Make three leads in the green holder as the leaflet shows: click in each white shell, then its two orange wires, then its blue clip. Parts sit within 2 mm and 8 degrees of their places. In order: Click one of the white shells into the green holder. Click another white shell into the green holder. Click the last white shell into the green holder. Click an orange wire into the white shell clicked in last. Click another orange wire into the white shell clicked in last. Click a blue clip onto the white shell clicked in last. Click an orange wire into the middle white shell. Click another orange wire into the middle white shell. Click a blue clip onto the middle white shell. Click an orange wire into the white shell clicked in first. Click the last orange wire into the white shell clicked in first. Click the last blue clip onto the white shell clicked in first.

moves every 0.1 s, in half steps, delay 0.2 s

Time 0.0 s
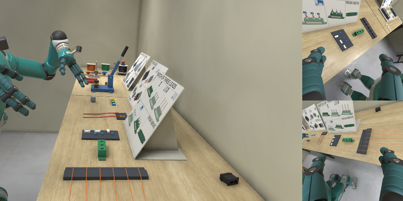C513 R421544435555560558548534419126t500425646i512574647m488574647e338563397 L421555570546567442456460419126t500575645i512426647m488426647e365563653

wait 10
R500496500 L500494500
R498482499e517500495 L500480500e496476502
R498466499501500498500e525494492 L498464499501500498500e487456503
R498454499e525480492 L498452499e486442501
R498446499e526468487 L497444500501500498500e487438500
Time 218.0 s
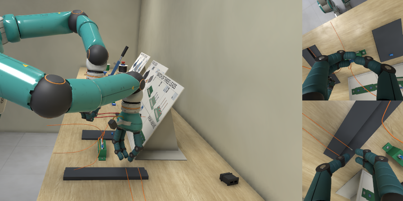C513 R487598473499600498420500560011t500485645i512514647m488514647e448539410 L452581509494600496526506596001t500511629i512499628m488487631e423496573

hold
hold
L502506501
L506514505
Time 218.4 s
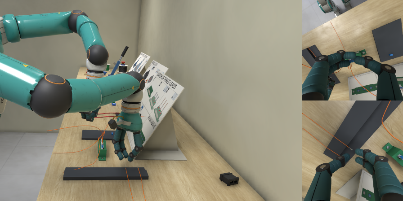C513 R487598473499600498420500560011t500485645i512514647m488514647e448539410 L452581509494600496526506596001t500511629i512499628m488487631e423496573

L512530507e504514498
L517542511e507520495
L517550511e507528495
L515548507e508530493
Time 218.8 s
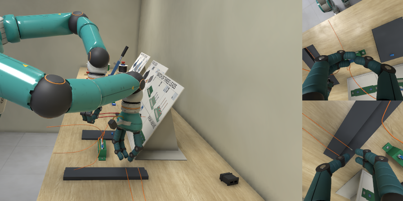C513 R487598473499600498420500560011t500485645i512514647m488514647e448539410 L453584510494600496526506596001t500511629i512499628m488487631e424498573

L510546500
L507540495
L507526485
L505516478
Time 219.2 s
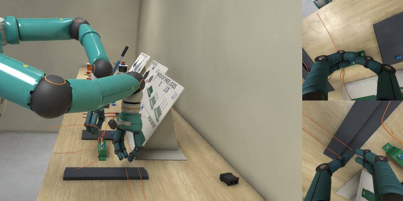C513 R487598473499600498420500560011t500485645i512514647m488514647e448539410 L456593512493600496526506596001t500511629i512499628m488487631e426504571

L504508470
L505502468
L505500468
L504500470
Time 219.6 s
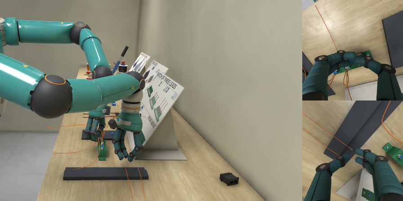C513 R487598473499600498420500560011t500485645i512514647m488514647e448539410 L457599507494600496526506596001t500511629i512499628m488487631e428508567

L501500473
L499500476e505496478
L500498484
L501498496
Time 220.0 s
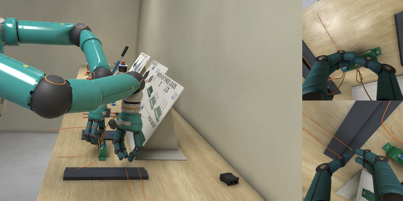C513 R487598473499600498420500560011t500485645i512514647m488514647e448539410 L458599501493600496526506596001t500511629i512499628m488487631e429509562

L504498508
L506496518
L506496521
L506498518
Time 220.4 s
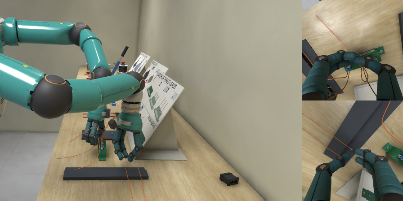C513 R487598473499600498420500560011t500485645i512514647m488514647e448539410 L458599499494600496526506596001t500511629i512499628m488487631e429508560

L506498512
L505498507
hold
hold
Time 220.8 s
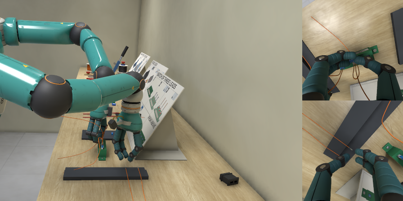C513 R487598473499600498420500560011t500485645i512514647m488514647e448539410 L460598503494600496526506596001t500511629i512499628m488487631e429508563

hold
hold
hold
Rt500494501i500506500m500506500 L496500499
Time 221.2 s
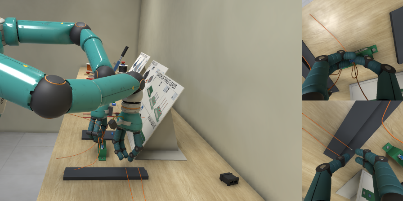C513 R487598473499600498420500560011t500485645i512514647m488514647e448539410 L460598503494600496526506596001t500511629i512499628m488487631e429508563

L491498498
Rm500506500 L483496499
R500498500t500497500m500503500 L476492501
R500488500501502498500 L475484508
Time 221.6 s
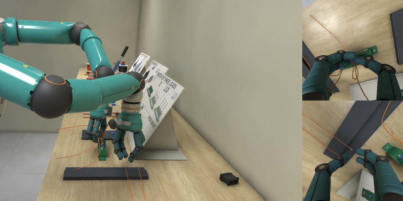C513 R487598473499600498420500560019t500481646i512517647m488517647e448539410 L459598503494600496526506596001t500511629i512499628m488487631e429508563

R499474502503504497500 L478474518
R493452502505506494500 L479470529
R484438507508508491500 L479474542e480474543
R462444515507510488500 L479484558e474476551
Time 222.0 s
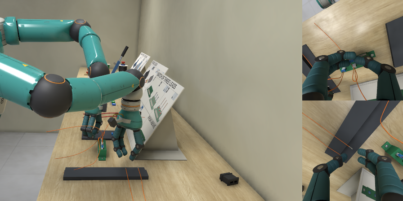C513 R487596473499600499421500561024t500479646i512520647m488520647e448538409 L455595504494600496526506596001t500511629i512499628m488487631e427504567

R440458526509510489500 L477492569e471480559
R425472532509510489500 L476496574e467486560
R418480534509512489500 L479496570
R419476537512512489500 L487494551
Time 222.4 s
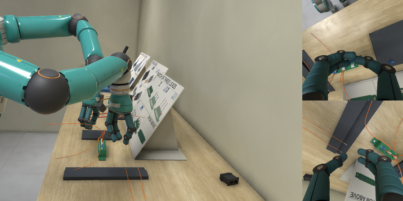C513 R480583476508600505426503567024t500479646i512520647m488520647e447535404 L449590516494600496526506596001t500511629i512499628m488487631e422499578

R416484537510510490500 L489500532
R421486537510510490500 L496500515
R428496535510510490500
R445518533510510490500
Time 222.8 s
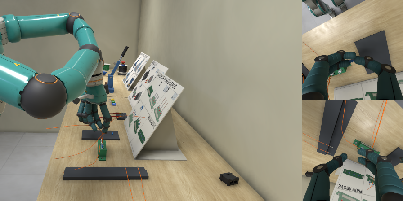C513 R462579483518598511432504573024t500479646i512520647m488520647e446538404 L445590528494600496526506596001t500511629i512499628m488487631e416498588

R463540529510510490500
R476552527513510490500
R484554523512508492500
R489540517508506493500
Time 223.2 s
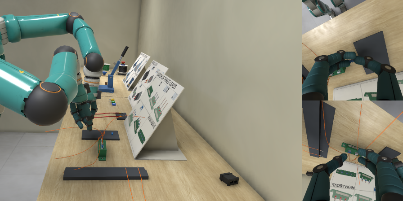C513 R450582491527595517438503578024t500479646i512520647m488520647e445544408 L445590528494600496526506596001t500511629i512499628m488487631e415498588

R493526512504504495500
hold
R499504502
hold
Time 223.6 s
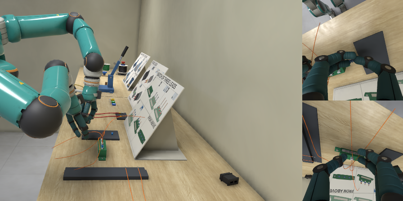C513 R447590494532592522442501581024t500479646i512520647m488520647e442551409 L445590528494600496526506596001t500511629i512499628m488487631e415498588

hold
hold
hold
hold
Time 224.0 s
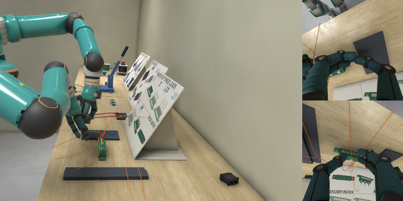C513 R447591495533592522442501582024t500479646i512520647m488520647e442551410 L445590528494600496526506596001t500511629i512499628m488487631e415498588

R502500501500504500500t500492500i500508500m500508500
R503500503502508501500t500489500i500511500m500511500
R503502505500512503500
R503504505498518506500
R505502507498522506500
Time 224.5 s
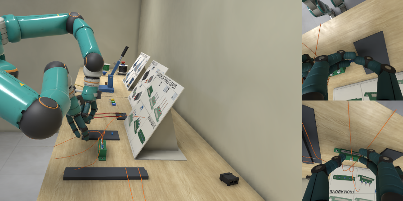C513 R447591495533592521445500583035t500473646i512525647m488525647e442552410 L445590528494600496526506596001t500511629i512499628m488487631e415498588

R504502508499524504500
R504504508499526504500
R504504508498524506500e510492526
R505506507499520504500e515482520
